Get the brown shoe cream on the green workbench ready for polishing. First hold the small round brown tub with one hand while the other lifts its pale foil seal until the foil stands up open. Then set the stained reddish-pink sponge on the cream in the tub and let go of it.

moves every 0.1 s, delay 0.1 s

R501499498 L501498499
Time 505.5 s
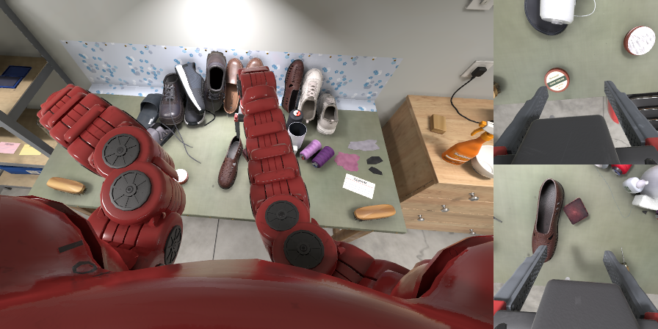C561 R502674373500600500600500492080e509597324 L385684348500600500600500491080e413582322

L502498499e504505502
Le510511501
L501499498e513517500
R501498499 Le514521499
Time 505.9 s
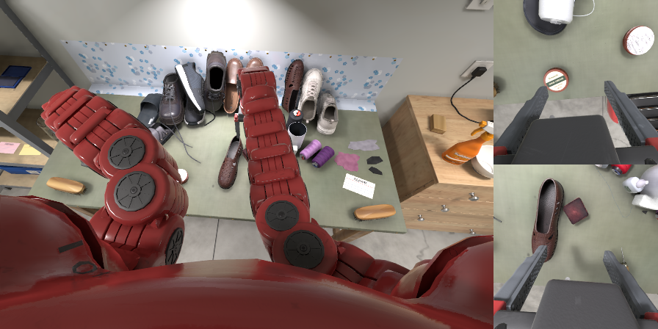C561 R503674373500600500600500492080e509597324 L386684348500600500600500491080e415583322

Le515523497
Re500498503 L500498500e513524496
Re500499502 Le510525494
Le507526492
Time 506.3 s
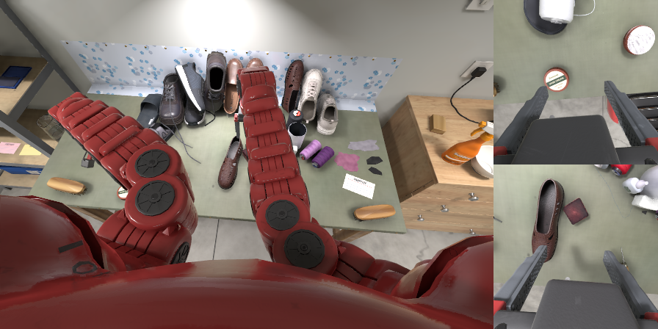C561 R502674373500600500600500492080e509597324 L385684348500600500600500491080e419590321

Le504524491
L501498500e500524490
Le497523488
Le493523487
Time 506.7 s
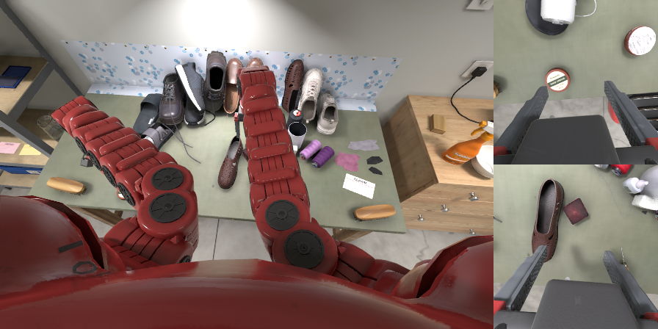C561 R502674373500600500600500492080e509597324 L385684349500600500600500491080e421598318

Le491521485
Le488520484
Le486519484
Le484518485
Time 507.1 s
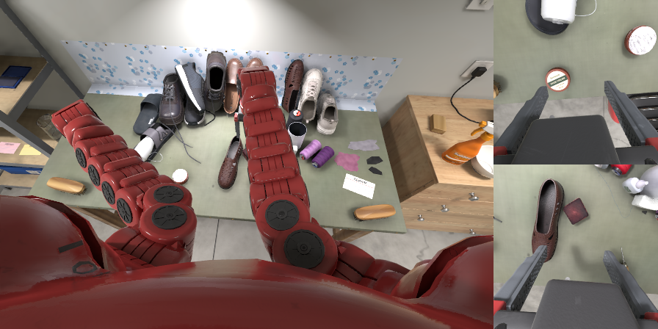C561 R502674373500600500600500492080e509597324 L385684349500600500600500491080e419605313

R501499498 Le483517486
Le483516487
Le484515490
Le486514492
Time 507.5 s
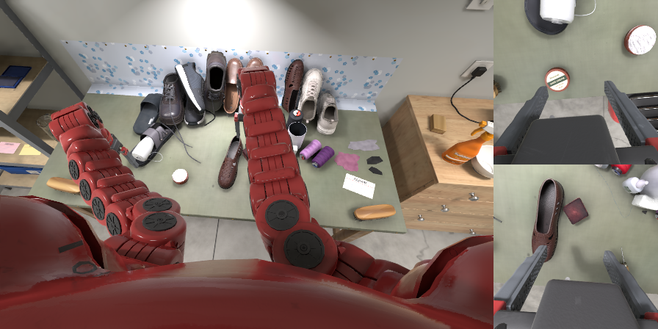C561 R502674373500600500600500492080e509597324 L385684348500600499600500491080e413611308

Le487515495
hold
hold
hold
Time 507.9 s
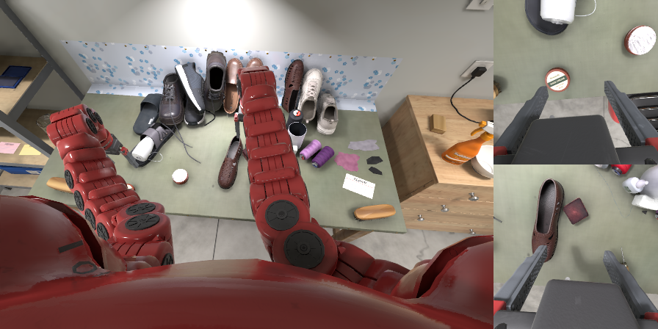C561 R503674373500600500600500492080e509597324 L385684348500600500600500491080e409616305

L501498499
hold
hold
hold
R496498497502497501500e496500497 L503497498502501500500
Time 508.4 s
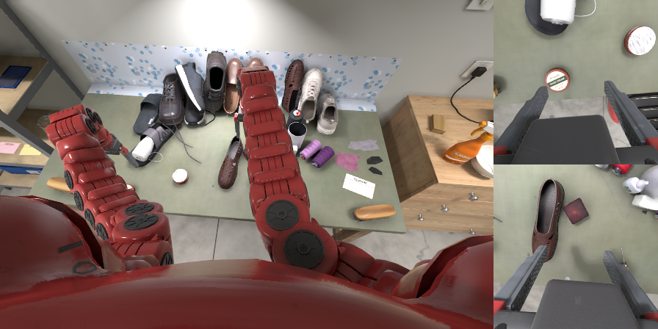C561 R502674373500600500600500492080e509597324 L385684348500600500600500491080e408616305

R490498496503493503500e495499492 L505496498503503499500
R483497493505489504500 L507494497505505498500
R477496492506486505500 L509492498506506497500e494498486
R473495491507483505500 L511491497507507496500
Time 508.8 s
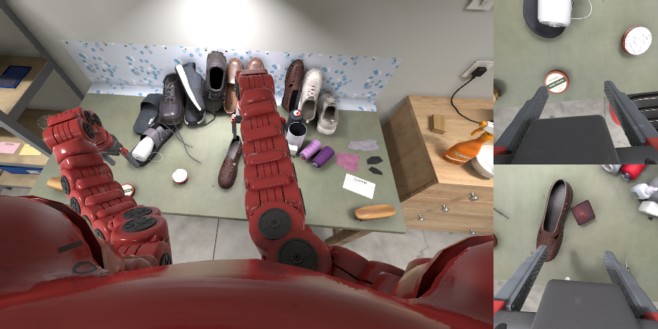C561 R499674372498600503600502498080e508597321 L386683348501600503599499488080e407617301

R470494491508481506500 L513490498508509496460
R468494491509480507500 L514489497509510496460
R467494491510480507500e514521485 L515489497510511495460
R465493490509479507500e518523491 L515488497510511495460
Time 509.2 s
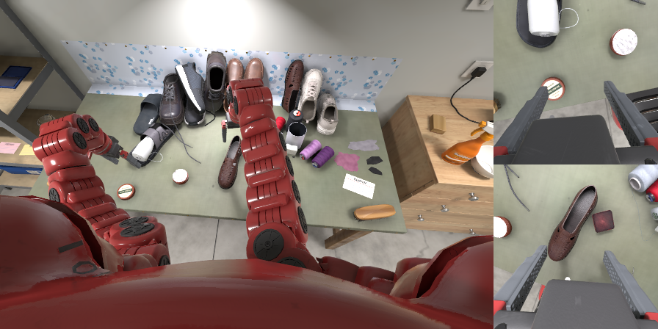C561 R488672370488599511597509523080e509603314 L391681348506599512597496477072e404617294

R465494489509479507500e518522493 L516488497510511495460
R466495488508479508500e515518495 L516488497510511495460
R466495488508480508500 L516488497511511494464e490499477
R465494488509479508500 L515488496511511494500
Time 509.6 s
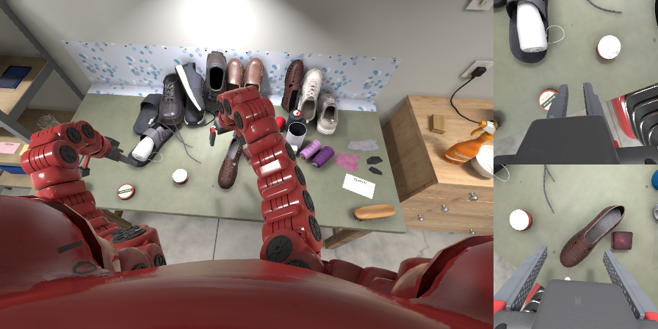C561 R476670367477596517588512546080e514610311 L396677347514597522593495464014e400619286

R465493488509480508500 L515487496511511494500
R466493488509479508500 L516488496510511495500
R467494489508480507500 L516488496510511495500
R466493489509479508500 L516488496510511495500
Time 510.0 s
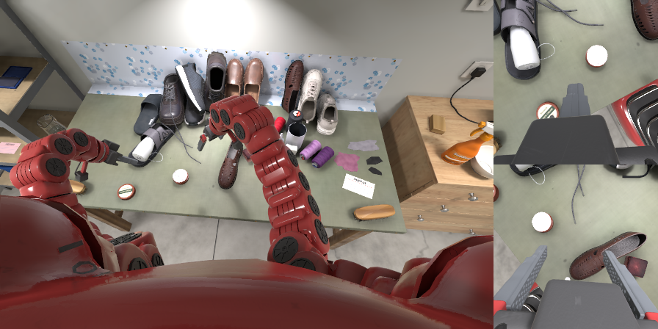C561 R464669363465592520573513567080e517614309 L401674346523592531587494452000e397620278

R466493489509480508500 L516488495510511495500
R466493488509480508500 L515487495510511495500
R466493488509480507500 L516487496510511495500
R466493488509479507500 L515487497510510495500
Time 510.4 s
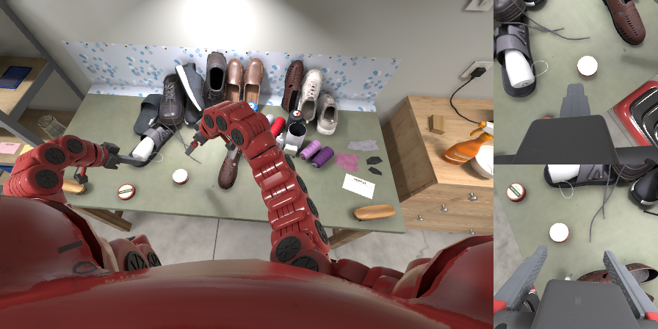C561 R452667360453586519554511584080e515618308 L406670345533586538580496440000e396622273

R466493488509480507500 L514488496509510495500
R469493489509481507500 L513489496508509495500
R471494489508483507500 L512490497508508496500
R477495490506485506500 L510491497506506497500
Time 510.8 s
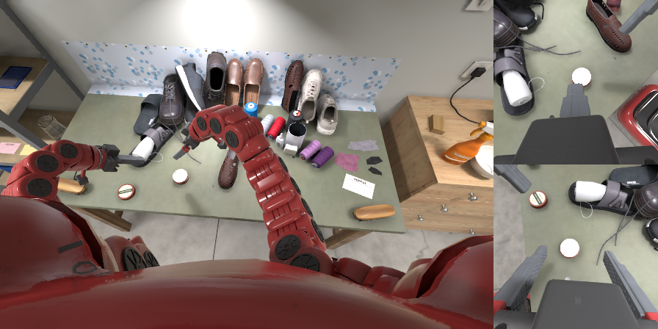C561 R441665356442580516532504595080e512620308 L410666344542580542573498431000e395624269

R482496491505488504500 L508493497505505498500
R490497494
hold
hold
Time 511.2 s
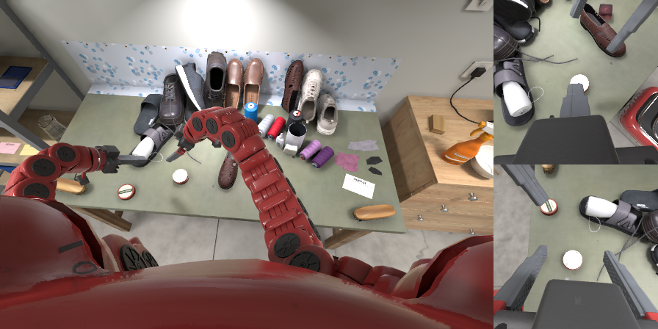C561 R434665354437577512519500598080e509621308 L413665344546577544569500427000e395626268

hold
R501498499
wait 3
R502498498 L502497498
hold
hold
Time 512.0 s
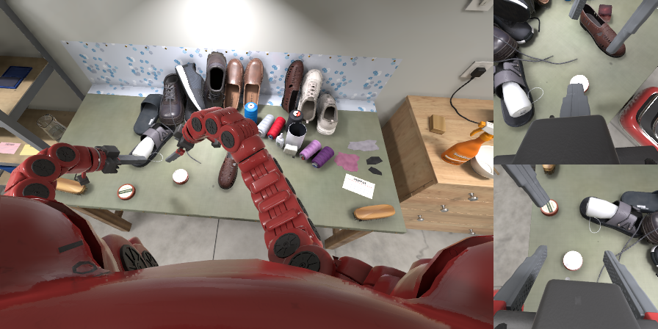C561 R434664354437577512519500598080e509621308 L413664343547577544569500427000e395626268

hold
hold
R501500499e500500501 L501500498e499501500
R501503499e500504501 L501504498e499504500
R501509498e500510501 L501510499e499511500
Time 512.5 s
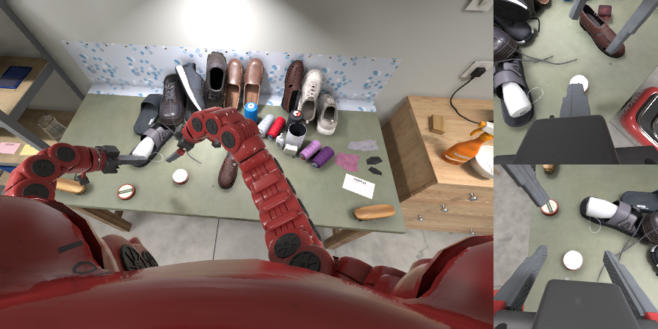C561 R434664354437577512519500598080e509621308 L413664343547577544569500427000e395626267

R501516499e500517501 L501516499e499518501
R501523499e500523501 L501522499e499523501
R501529499e499526500 L501528499e501527501
R501529499e500527500 L501529499e501528501
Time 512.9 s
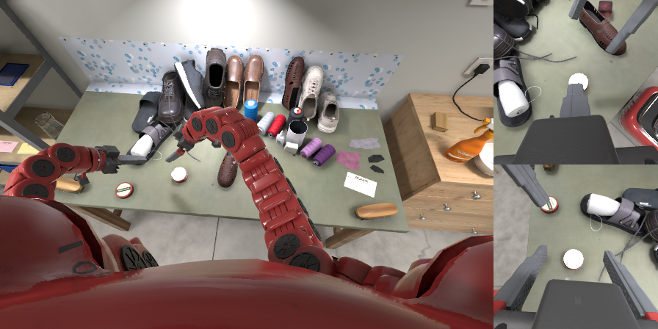C561 R434664354437577512519500598080e509621308 L413664343547577544569500427000e395625267

R501526499e499525500 L501526499e501526501
R500521499e499523501 L501522499e500524501
R501520499e500522501 L501520499e499523501
R501522499e500523501 L501522499e499524502
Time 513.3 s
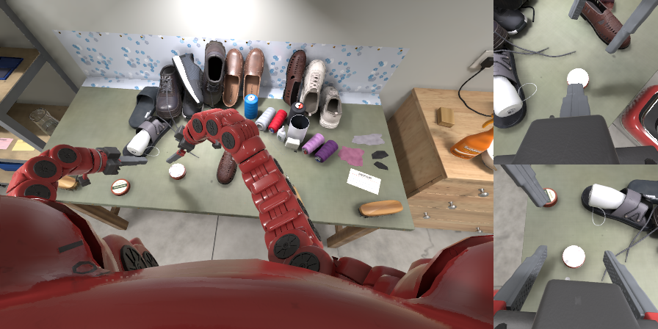C561 R434666353437577512519500598080e509622307 L413666343547577544569500427000e395626267

R501524499e500525501 L501524499e499525501
R500526499e499526501 L501526500e500527502
R500524499e499525501 L501524499e500526501
R501523499e500523501 L500523499e500524501
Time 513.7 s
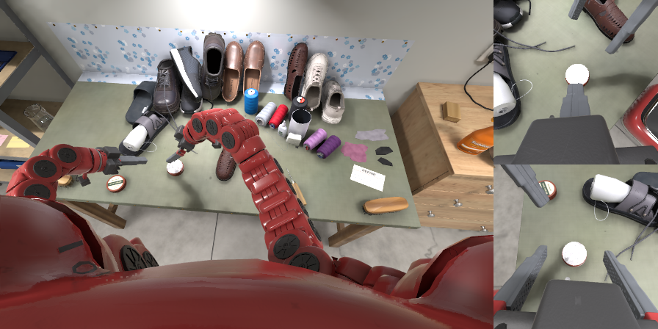C561 R434665354437577512519500598080e509622307 L413666343547577544569500427000e395626267

R501520499e500520501 L500520499e499521501
R501520499e500520501 L501520499e499521501
R501521499e500522501 L501521499e499523501
R501522499e500524501 L501522499e499524501
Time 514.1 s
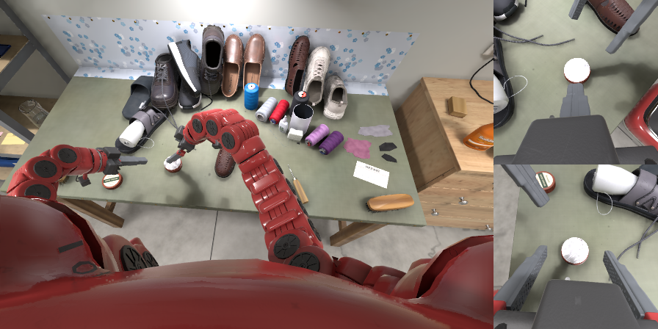C561 R434666354437577512519500598080e509622307 L413666343547577544569500427000e395626267

R501523499e500525501 L501523499e499525501
R501524499e500525501 L501524499e500526501
R501523499e499524501 L501523499e500525501
R500523499e499524501 L500523499e499525501
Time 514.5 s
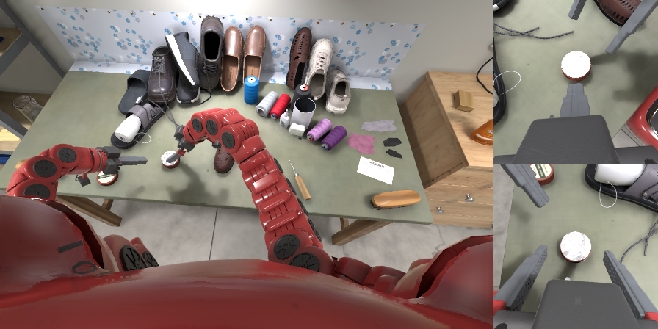C561 R435665354437577512519500598080e509622307 L413665343547577544569500427000e395626267

R500521499e500523501 L501521499e498524502
R500516499e500520502 L501516499e498521502
R501510499e500513502 L501509499e498514502
Le499507502
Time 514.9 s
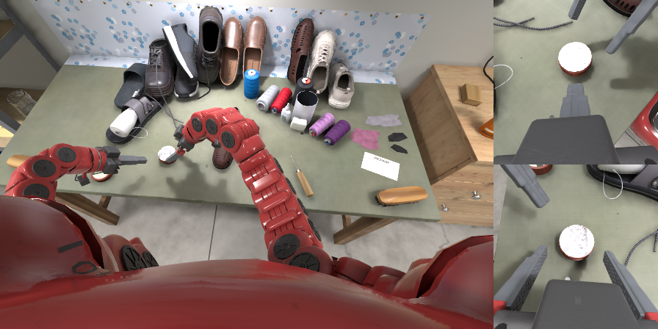C561 R434664354437577512519500598080e509621308 L413664343547577544569500427000e395625267

L501501499
hold
hold
R495506500 L502503501
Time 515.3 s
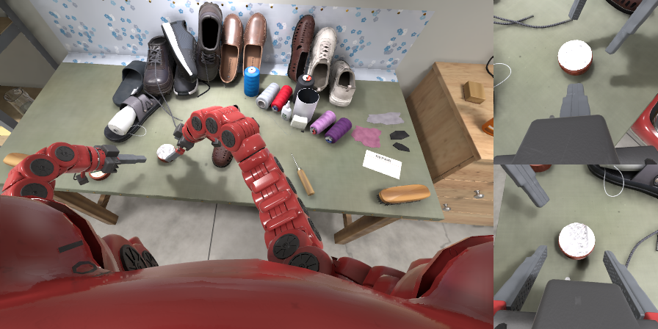C561 R434663354437577512519500598080e509620308 L413663343546577544569500427000e395625267

R490513502 L503506502500501500500
R484520503500501501500 L504509504
R483522504 L505511505
R484521503 L506512506500501500500
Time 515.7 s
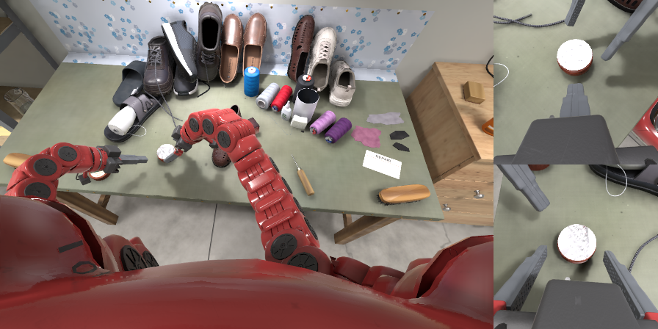C561 R431667354437577512519501598080e506621308 L414665344547577544568500427000e395626268

R486516502501500500495 L507512506
R491511502 L506511506501501500500
R495505500 L505511505
R498503499501501500495 L505509504
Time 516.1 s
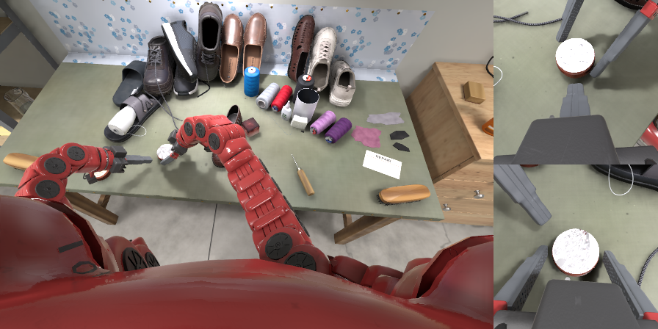C561 R426674356436576512520501598075e500622307 L415670346548576543567500426000e397628270

L504507503
R500501499500500500495 L502505501
L501502500
R500499499500500500495
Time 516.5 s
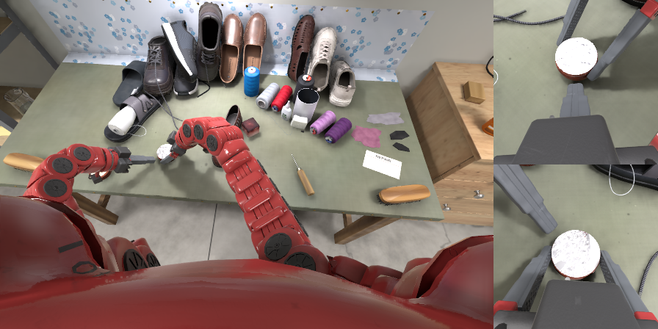C561 R426675356437576513520500598066e499622307 L417673348548576544567500426000e398630272

L501499499500501500500
hold
hold
hold
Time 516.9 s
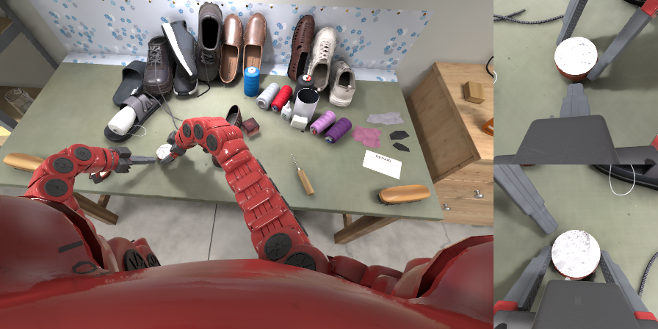C561 R425675356437576513520500598066e499622307 L417673348548576543567500426000e399630272

L504499502
L507498504
L509498506499499501500
L508497506
L506495504
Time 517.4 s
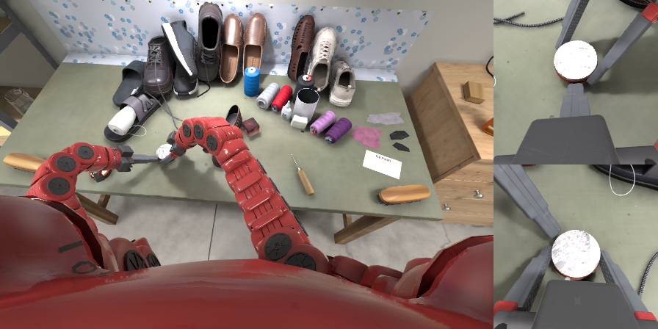C561 R425675356437576513520500598066e499622307 L418673349548576543567500425000e399630273

L504493502
L504490501
L504488502
L505486503
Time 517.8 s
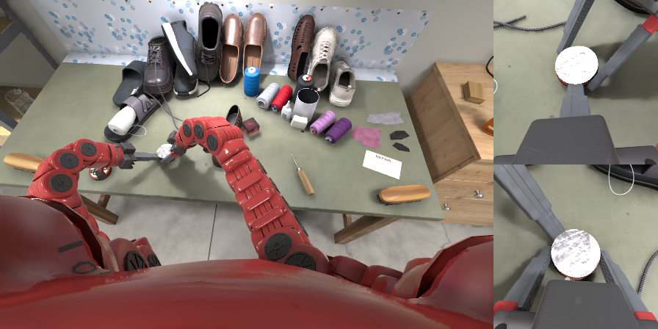C561 R426675356437576513520500598066e499622307 L420671350547577543567500426000e400629274

L506485505
L507485507
L508486508
L507489510
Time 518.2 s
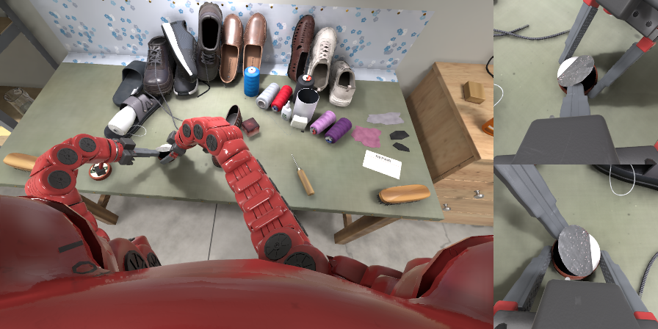C561 R425675356437576513520500598066e499622307 L421667352547577543567500426000e399627276

L506491511
L504494510
L503495508
hold
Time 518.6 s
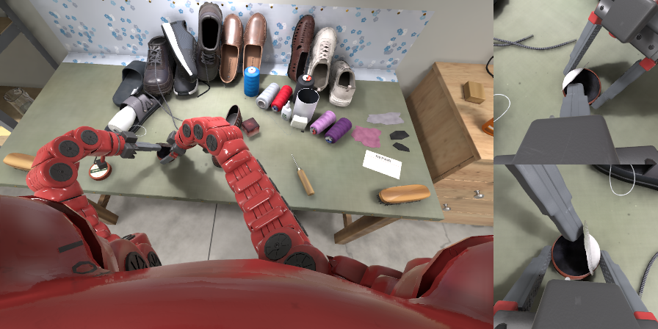C561 R425675356437576513520500598066e499622307 L423664356547577543567500426000e400626280

hold
hold
hold
R501499499500500500514 L496494493
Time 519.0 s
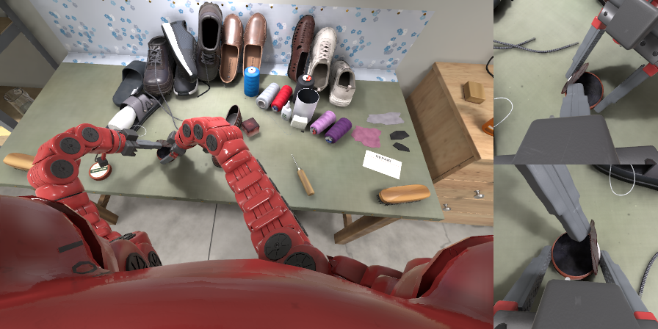C561 R425675356437576513520500598066e499622307 L423664357547577543567500426000e400625281

R502498499 L490489485
R503497499 L480484478e484488481
R504495499 L470483475500499500500e480483477
R508489498 L459485475500497500500e479481478
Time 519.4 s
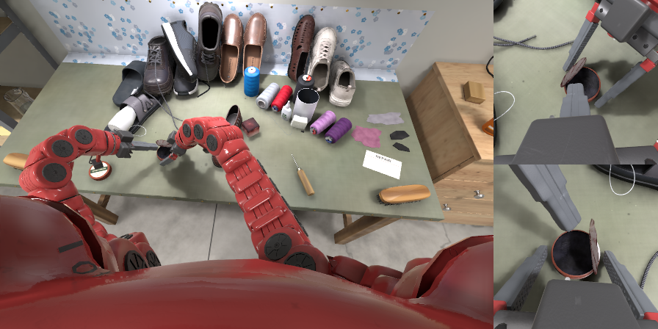C561 R426674356437576513520500598080e499622307 L420661353547577543567500426000e398624278

R514482497 L450488477500496499500
R523474496500501500500 L444491480501496500500
R530468498500502501500 L440492481500495500500
R539466502501507501500 L440493481500495500500
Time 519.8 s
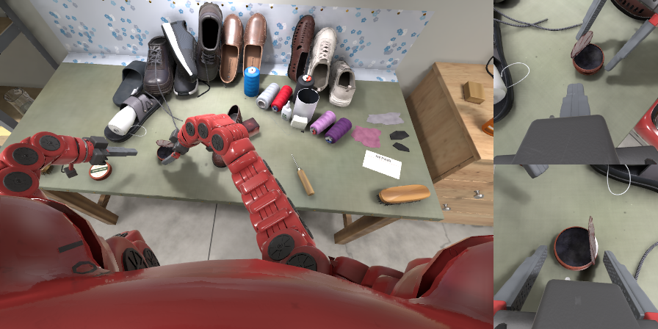C561 R430670355437577513521500598080e504622307 L404657346546577545570500429000e390618271

R548468506500511501500 L439494482500495500500
R554469512501516502500 L439494482500495501500
R557471515501519502500e552491498 L439495482500495501500
R560475516501520502500 L439494483500495501500
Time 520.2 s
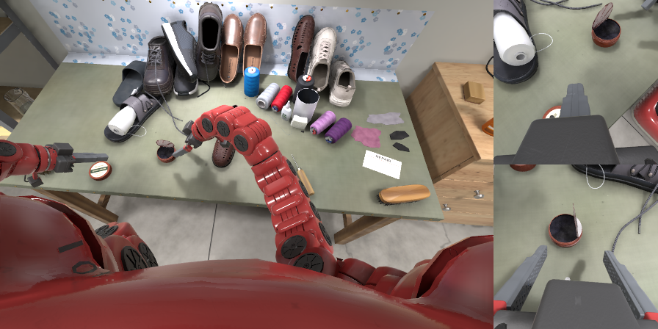C561 R445659357438576522532499595080e519622307 L383656340544576548574500433000e383614269

R561477517501521502495 L440495482500495501500
R562482517501521502500 L441494482500495501500
R564489518501521502500 L441495483500495501500
R565496520501521502495 L445495484499495501500
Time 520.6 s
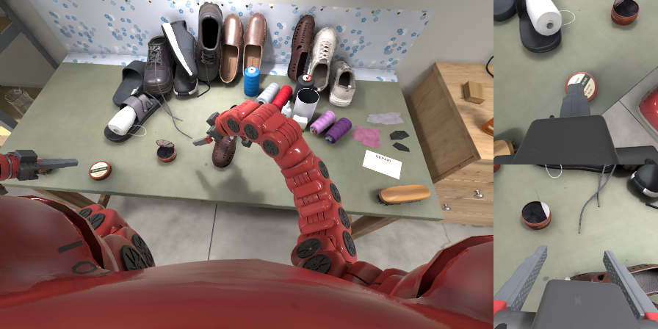C561 R462653362443574535551499586080e537619305 L365654335541576551577500437000e375605273

R563504518501520503500 L451495485499496501500
R557510515501518502495 L462495487499497501500
R550513513501515502500 L471496490
R544514512501513501500e519512488 L480497492499498501500
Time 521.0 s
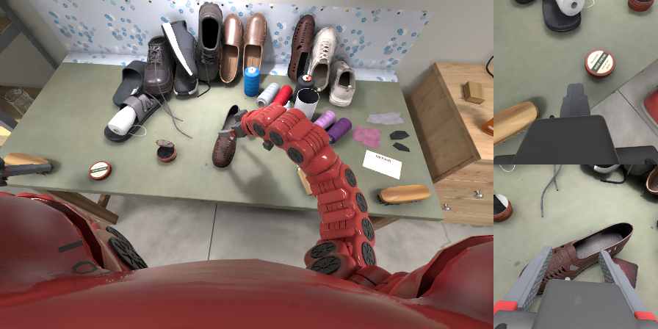C561 R483652368452572549570499571066e551619300 L346653330539575553581500441000e363593275

R542517511501512501500 L487498493
R541519510501512501500 L493498495499499502500
R536518508501510501500
R530515507501508501500
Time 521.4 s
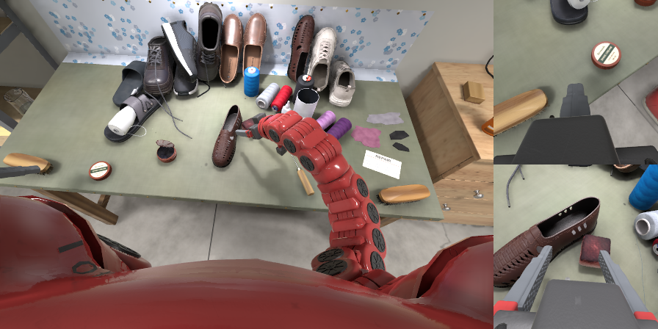C561 R500658373460571557582500558066e558623296 L339652328538576553582500443000e357586272

R518509504500505500500 L501499499
R509504501500503500500
hold
hold
